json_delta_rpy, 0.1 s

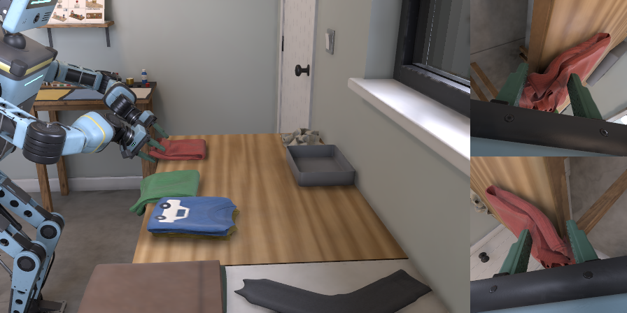R 588 -63 24, 70 37 -62, -66 0 -75, 47. L 587 72 22, 71 -34 -62, 66 2 75, 54. Base. Camera 799 -1608 602, 4 93 -36, 100 -5 0

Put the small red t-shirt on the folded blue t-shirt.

{"right": {"position": {"x": -0.5, "y": 0.2, "z": 0.8}, "grip": 0.40}, "left": {"position": {"x": -0.8, "y": 0.1, "z": 0.9}, "grip": 0.44}}
